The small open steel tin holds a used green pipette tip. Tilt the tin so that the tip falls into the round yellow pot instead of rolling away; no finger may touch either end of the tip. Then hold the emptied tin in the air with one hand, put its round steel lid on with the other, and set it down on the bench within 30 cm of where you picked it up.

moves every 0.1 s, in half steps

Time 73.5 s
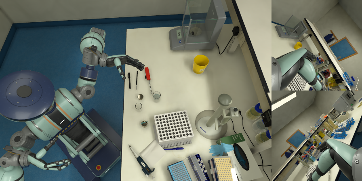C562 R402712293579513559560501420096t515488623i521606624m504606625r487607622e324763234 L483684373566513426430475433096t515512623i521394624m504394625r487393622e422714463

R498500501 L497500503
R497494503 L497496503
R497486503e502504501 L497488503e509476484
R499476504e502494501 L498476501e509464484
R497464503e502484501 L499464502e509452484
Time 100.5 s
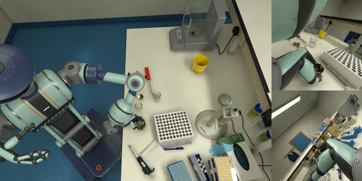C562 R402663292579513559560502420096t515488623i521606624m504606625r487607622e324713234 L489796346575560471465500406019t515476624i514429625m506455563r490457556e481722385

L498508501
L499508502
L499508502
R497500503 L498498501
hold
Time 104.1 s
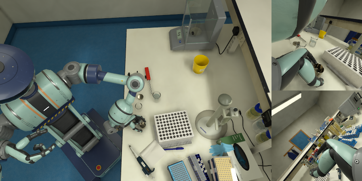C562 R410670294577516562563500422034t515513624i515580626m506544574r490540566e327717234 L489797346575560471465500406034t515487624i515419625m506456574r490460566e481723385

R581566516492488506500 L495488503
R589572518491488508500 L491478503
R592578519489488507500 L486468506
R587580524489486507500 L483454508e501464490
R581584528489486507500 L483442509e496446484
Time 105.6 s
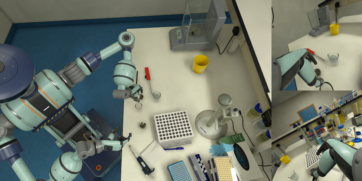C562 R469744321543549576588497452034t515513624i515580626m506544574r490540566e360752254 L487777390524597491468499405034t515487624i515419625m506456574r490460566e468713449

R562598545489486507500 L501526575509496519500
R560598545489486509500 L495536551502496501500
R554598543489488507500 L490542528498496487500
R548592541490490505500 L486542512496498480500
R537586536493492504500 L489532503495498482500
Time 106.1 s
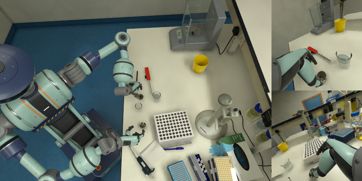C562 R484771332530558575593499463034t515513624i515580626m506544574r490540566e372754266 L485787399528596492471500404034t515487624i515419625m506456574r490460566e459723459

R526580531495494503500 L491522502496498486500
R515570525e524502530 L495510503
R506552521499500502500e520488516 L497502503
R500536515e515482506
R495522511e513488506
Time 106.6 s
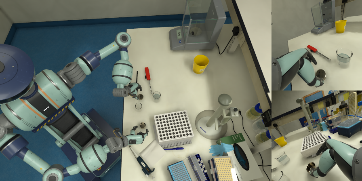C562 R488786337528560575594500465034t515513624i515580626m506544574r490540566e377755273 L485790399532594491472500404034t515487624i515419625m506456574r490460566e460722458

R494510507e510490503
R494504505e508490502
Re508490502
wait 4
R492498506 L500498506
hold
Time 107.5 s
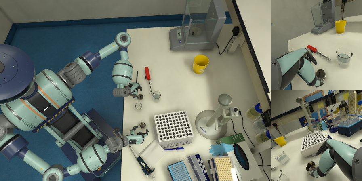C562 R488787337528560575594500465034t515513624i515580626m506544574r490540566e377755273 L485790399532594491472500404034t515487624i515419625m506456574r490460566e460722458

R492498506
hold
hold
R495506511 L499504504
R496514520 L499510504
R498522529 L501518502
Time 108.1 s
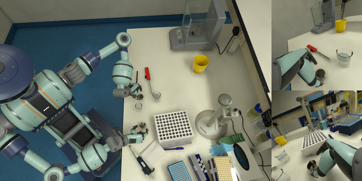C562 R488789339528560575594500465034t515513624i515580626m506544574r490540566e377756274 L485791399532594491472500404034t515487624i515419625m506456574r490460566e461722458

R497526530 L501524502
R497524530 L501522502
R499522525 L499514502e525486466
R500514521 Le521488471
R497508516
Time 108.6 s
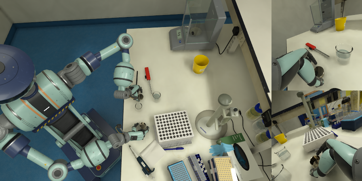C562 R489795345528560575594500465034t515513624i515580626m506544574r490540566e378760280 L486796398532594491472500404034t515487624i515419625m506456574r490460566e463721455

R495500509
R494500507
L499500504
hold
hold
R492502506
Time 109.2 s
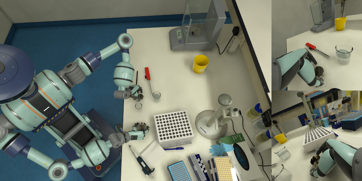C562 R489795345528560575594500465034t515513624i515580626m506544574r490540566e379760280 L486796398532594491472500404034t515487624i515419625m506456574r490460566e463721455

R492506506
R493510504
R494508505
R494508505
R494508507
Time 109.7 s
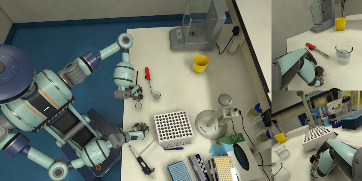C562 R489797345528560575594500465034t515513624i515580626m506544574r490540566e378761281 L486796398532594491472500404034t515487624i515419625m506456574r490460566e463721455

R492510506500498500500
R492508506
R494498505
R494496505 L499498504
hold
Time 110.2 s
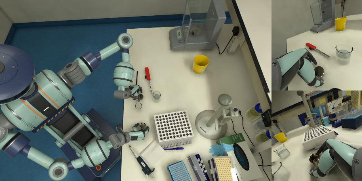C562 R489798345528560575594500466033t515514624i515580626m506544574r490540566e379761281 L486796398532594491472500404034t515487624i515419625m506456574r490460566e463721455

hold
hold
hold
L499500504
L499504504
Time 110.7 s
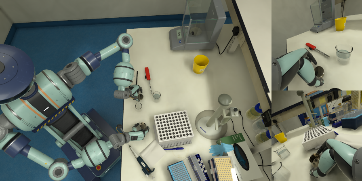C562 R489798345528560575594500466033t515514624i515580626m506544574r490540566e379761281 L486796398532594491472500404034t515487624i515419625m506456574r490460566e463720455

L499506504
L499506504
L499508504
L497508503
L497508503e519492472
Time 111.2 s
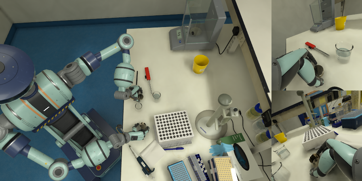C562 R489798345528560575594500466033t515514624i515580626m506544574r490540566e379761281 L486798398532594491472500404033t516486624i515419625m506456574r490460566e464720453

L499498504e520490475
Lt499501500e520486475
hold
hold
hold
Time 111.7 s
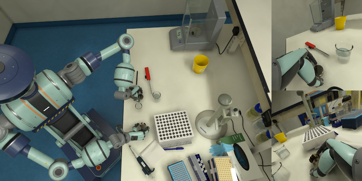C562 R489798345528560575594500466033t515514624i515580626m506544574r490540566e379761281 L486798398532594490472500404033t515486624i515419625m506456574r490460566e464720453

hold
R495496503t500503500i500498500 L498496506t500498500i500502500
Rt500506500i500495500 Lt500495500i500505500
R495496503i500495500 Li500505500
Rt500505500i500495500 Lt500496500i500505500
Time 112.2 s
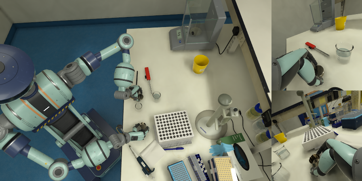C562 R490797345528560575594500466027t515518625i515577626m506544574r490540566e379761281 L486797398532594491472500404028t515483624i515423625m506456574r490460566e464720454

Rt500504500i500495500 Lt500496500i500505500
Rt500504500i500495500 Lt500496500i500505500
Rt500504500i500494500 Lt500496500i500505500
Rt499500500i500499500 Lt500498500i500503500
Rt500510498i501490498m500500499r500500499 Lt501492498i501508498m500500498r500500498
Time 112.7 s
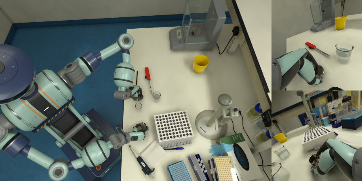C562 R490797345528560575594500466021t515521625i515572626m506544574r490540566e379760281 L486797398532594491472500404023t515480625i515427626m506457574r490460566e464720454

Rt501520494i502480494m500500497r500500497 Lt501487497i502513497m500500497r500500497
Rt503527491i504473491 Lt501486497m500500497
Rt503526492m500500497r500500497 Lt500485497i501514497m500500497r500500497
Rt503526492i504473491m500500497r500500497 Lm500500497r500500497
Rm500500497 Lt501486497m500500497
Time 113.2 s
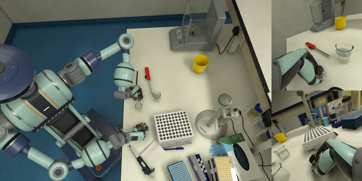C562 R490797345528560575594500466018t515524624i517570625m506544570r490540562e379760281 L486797398532594491472500404022t515479624i515428625m506456569r490460561e464720454

Rm500500497r500500497 L499496504m500500497r500499497
R493494504 L499490504
R493488504t504526492m500500497r500501497 L497482503m500500497r500499497
R494478505 L497470503499500502500
R494470505m500500497r500501498 L501456502501500504500m500500497r500499498
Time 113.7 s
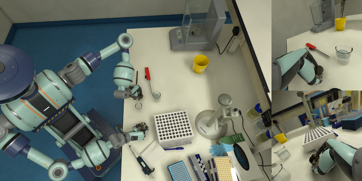C562 R490795345528560575594500466018t515524624i517570625m506544566r490541558e379760280 L486794398532594491472500404022t515479624i515428625m506456565r490459557e462721456

R494462500500502500500 L506440502503502511500
R493454494m500501498r500501498 L509430498506506516500
R492446485500504500500 L516428488507512519500m500499499r500499499
R492444479500504500500e507452469 L524432474507518519500
R492446471500506500500e503446463 L536440456504528514500e541464452
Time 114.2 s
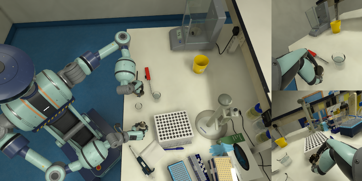C562 R489783341530560575593500463018t515524624i517570625m506545563r490542556e379754275 L489777395518598493464500407022t515479624i515428625m506456563r490457556e461720457

R492448462500506500500e498456466 L545446440501536504500e543466448
R489454459499508502500 L549456427497544497500e541470445
R488460457498508501500 L554458418492552491500e534472448
R488470455498508499500 L552462415490554491500
R489478453500508500500 L547464418491552489500
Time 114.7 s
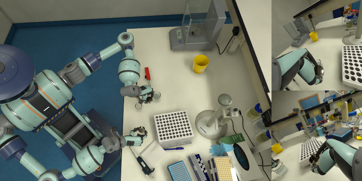C562 R488771329535560572590500456018t515524624i517570625m506545563r490542556e376747266 L502765375514598484429498429022t515479624i515428625m506455563r490457556e467714449

R490482449500508500500t505526492m500500499r500501500 L535468423493554489500
R490484451500508500500 L521474429492554491500
R489488459500506500500 L502482438492554491500
R491490468500504500500 L485488444494554492500
R493492481500504500500 L476492447494554492500
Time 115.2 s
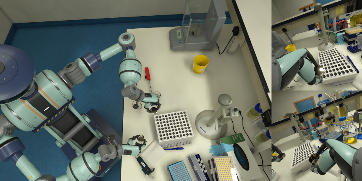C562 R487768316540560569587500450019t517524624i517570625m506545562r490543555e371745260 L506759355510596472404502471022t515479624i515428625m506455563r490457556e469713447

R495496490 L476492447493554494500
R496498499 L476494447493554494500
R496500501 L474494446495554494500
L474492446495554494500e513488477
L474492448495552494500e516486475
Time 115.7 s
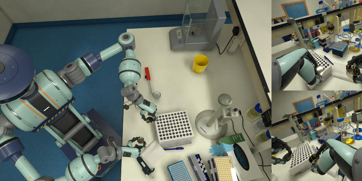C562 R487767314541560569586500449019t517524624i517570625m506545562r490543556e370744259 L500758340500594466403508521022t515479624i515428625m506455563r490457556e468713447

L476492453495546494500e518486468
L478494456495538496500
L481496465497526497500
L484496476499516498500
R497498503 L489498486498508499500
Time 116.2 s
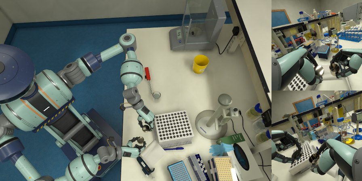C562 R487767314541560569586500449019t517524624i517570625m506545562r490543556e370744259 L495757329493593465414512549022t515479624i515428625m506455563r490457556e470711444

L493498494
hold
L498498501500500500500
hold
hold
L497498503
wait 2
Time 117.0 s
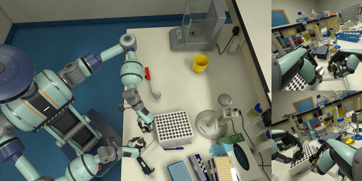C562 R487767314541560569586500449019t517524624i517570625m506545562r490543556e370744259 L494757328493593465414512550022t515479624i515428625m506455563r490457556e471711443

hold
hold
hold
L496498501
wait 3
L491498489
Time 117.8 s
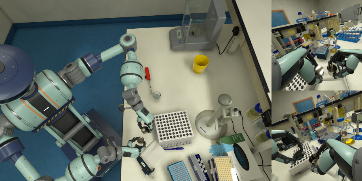C562 R487767314541560569586500449019t517524624i517570625m506545562r490543556e370744259 L494757327493593464414512550022t515479624i515428625m506455563r490457556e471711443

L481498473
L472500462501500498500
L469502455
L472502460501500498500e526478433
L478504470e521482437
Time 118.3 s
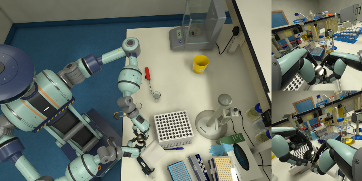C562 R487767314541560569586500449019t517524624i517570625m506545562r490543556e370744259 L487757317494593465414513550022t515479624i515428625m506455563r490457556e476707432

L486504485
L493508496
L498506501
L498506501
L498504501
